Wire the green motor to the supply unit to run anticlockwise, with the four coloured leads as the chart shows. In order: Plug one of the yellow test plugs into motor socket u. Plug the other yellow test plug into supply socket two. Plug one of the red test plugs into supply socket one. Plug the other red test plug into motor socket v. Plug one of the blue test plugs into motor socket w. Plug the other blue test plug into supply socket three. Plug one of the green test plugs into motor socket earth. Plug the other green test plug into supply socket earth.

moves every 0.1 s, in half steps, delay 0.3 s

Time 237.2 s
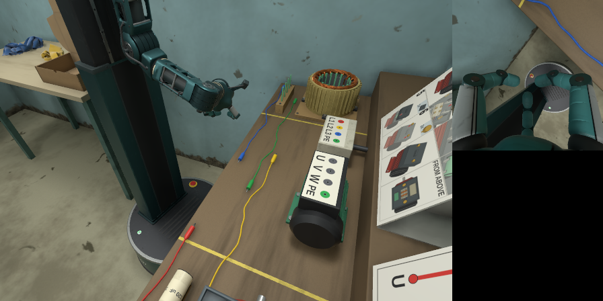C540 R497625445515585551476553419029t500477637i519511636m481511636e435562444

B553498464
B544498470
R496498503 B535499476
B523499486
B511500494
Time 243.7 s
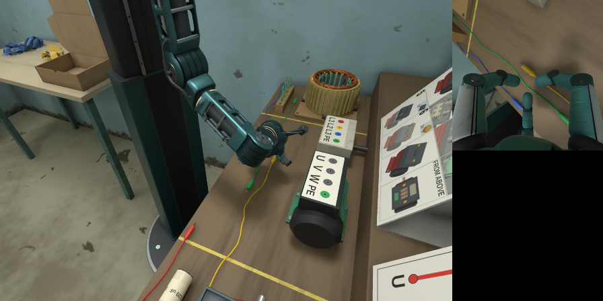C540 R532635401523585548464553424030t500477636i520512636m480512636e473563403

hold
R505518513
R510534525500502500500
R513542529
R513540524
R509532518
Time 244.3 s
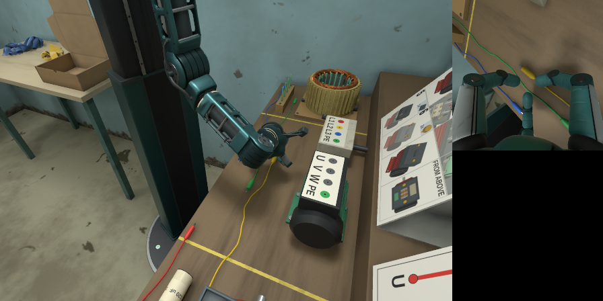C540 R533638403523585548463553424030t500477636i520512636m480512636e474563402

R505524512t500502500i498499500m502499500
R504516506t500505500i496498500m504498500
R501510503i496498500
Rt500504500i496498500m504498500
Rt500503500i496498500m504498500
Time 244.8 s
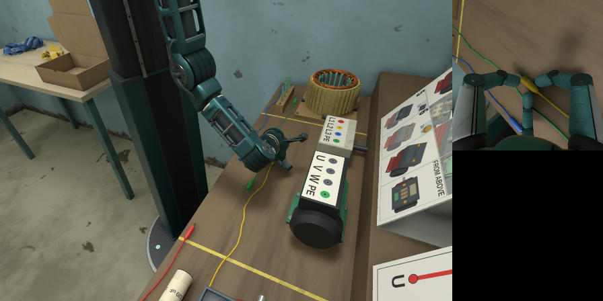C540 R535646408524585548463553424028t500478636i519511636m481511636e478562399

Rt500503500i496498500m504498500
Rt500500499i498499499m501499499
Rt500503498i496497497m504498497
Rt500499500i499500500m501500500
Rt500502500i497498499m503498499
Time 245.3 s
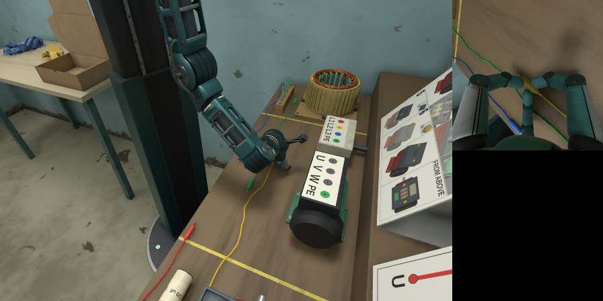C540 R535647408524585548463553424015t500484636i514508636m486508636e479562399

Rt500502499i495497497m505497498
Rm505497497
hold
hold
R502488505
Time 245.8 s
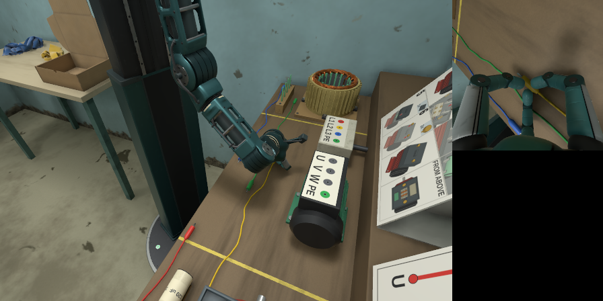C540 R535647408524585548463553424013t500486635i513508636m486508636e478562399

R503474513t500502499i492496495m508496495
R506456532t500503498i492495494m508495494
R515440552
R525422568500500500500
R533410574
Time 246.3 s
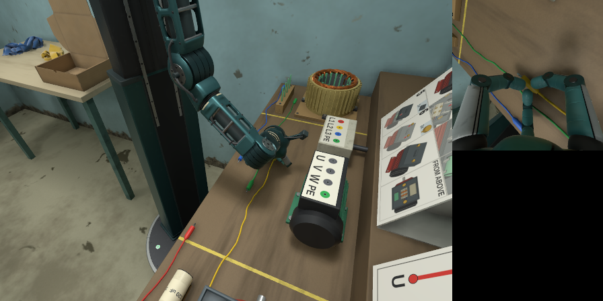C540 R536644410524585548463553424012t500488634i513508636m486508636e476563401

R541396562500500500500
R549388540496502496500
R552390494482508482500
R546404451466514470500
R539428421452518472500
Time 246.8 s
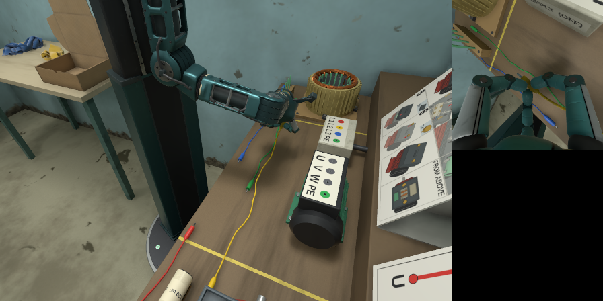C540 R544621426523586546463551423011t500490632i513508636m486508636e465563408

R530448412440518482500
R525464412437516502500
R523474418438516521500
R523480422444516537500
R521486426448514546500
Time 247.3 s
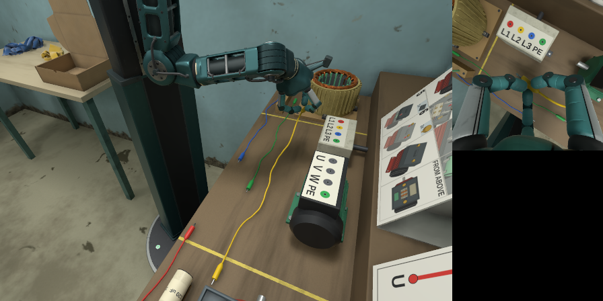C540 R554601410542590507460526412011t500490632i513508636m486508636e460562408

R519490425455514556500
R517492424459516560500
R516492419465516558500
R515496416469514554500
R512500417474512543500
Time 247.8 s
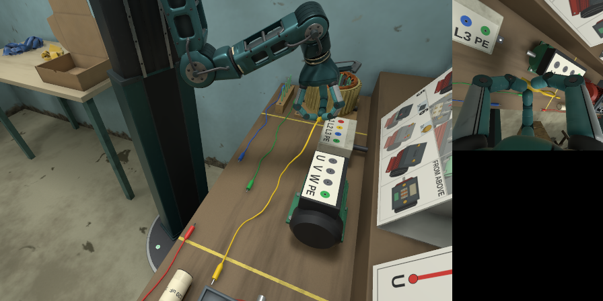C540 R559597389505592461451468419011t500490632i513508636m486508636e482562404

R509504422478508531500
R506510438483504521500
R504514455488502510500
R501512476494500504500
R500506491
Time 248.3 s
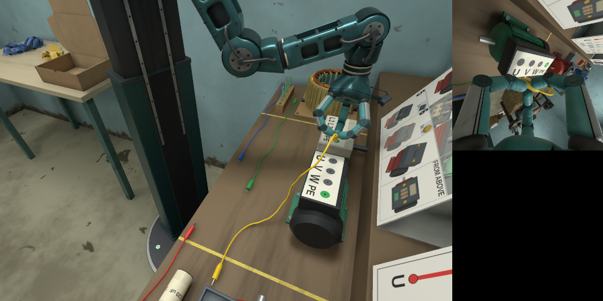C540 R561597367467574442463433436011t500490632i513508636m486508636e508555400

R501500498
hold
hold
hold
R496472503
